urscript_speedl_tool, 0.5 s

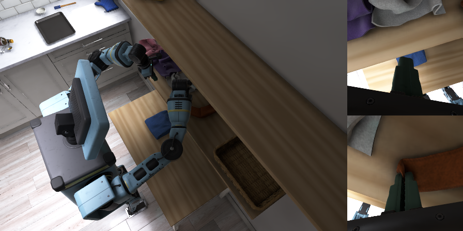R 34 1071 680, 7 99 9, 93 -4 -37, 3. L -115 981 808, 33 94 2, 5 1 -100, 0. Base. Camera 2236, -1 87 50, 100 1 0

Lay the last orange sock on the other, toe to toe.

speedl(in_tool([0.017, 0.031, -0.073, -0.11, 0.09, -0.32]), a=5) # right
rq_move(253) # right
speedl(in_tool([0.000, 0.000, 0.000, 0.00, 0.00, 0.00]), a=5) # left
rq_move(254) # left
set_base([0.000, 0.000, 0.000])
